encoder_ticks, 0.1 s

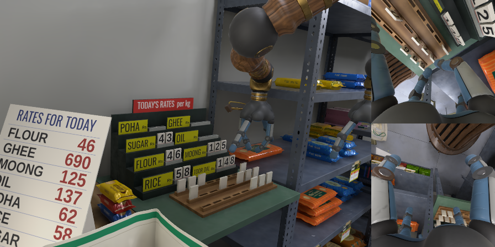R joints 25 45 -104 113 43 -97 1, 399 79 181, 0 0 -100, 0 100 0, 195, tips 0 -110 179, 109 0 179, 0 109 179, -109 0 179. L joints 70 56 -105 97 55 -81 -109, 600 374 141, -1 0 -100, 80 60 -1, 15, tips 0 17 178, 146 0 158, 0 -18 179, -140 0 163. Torso joints 592. Base. Camera -397 847 436, 96 -20 -20, -19 -98 7
2337,2556,860,3339,2540,943,2060,195,0,-110,179,109,0,179,0,109,179,-109,0,179,2842,2691,852,3147,2669,1122,806,15,0,17,178,146,0,158,0,-18,179,-140,0,163,592,0,0,2048

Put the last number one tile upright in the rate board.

2337,2556,860,3339,2539,943,2060,195,0,-110,179,109,0,179,0,109,179,-109,0,179,2829,2670,818,3115,2645,1168,750,16,0,17,178,146,0,158,0,-18,179,-143,0,160,592,0,0,2048
